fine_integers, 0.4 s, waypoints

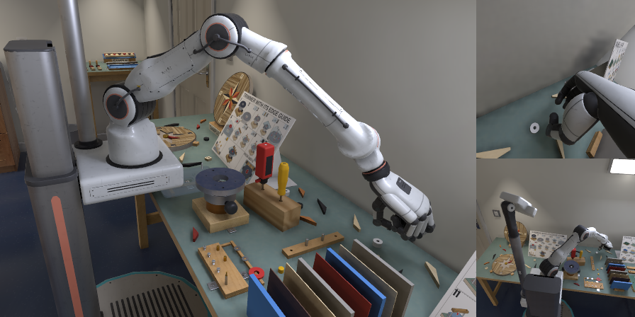R 628 -548 895, 14 9 -99, 51 -86 0, 12, tips 24 43 155, 25 90 156, 9 62 105, -14 57 94, -30 55 84. Base. Camera -111 -1015 1434, 43 80 -41, 89 -45 4
62750,-54788,89452,-29757,-8134,-2424,1236,2412,4254,15453,2493,9050,15627,894,6190,10509,-1363,5675,9371,-2998,5532,8419,0,0,0

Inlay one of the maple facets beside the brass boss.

67296,-63490,84197,-29923,-9574,-3499,1187,2419,4233,15448,2491,9024,15614,889,6150,10480,-1366,5676,9385,-3023,5507,8345,-9,1,-2
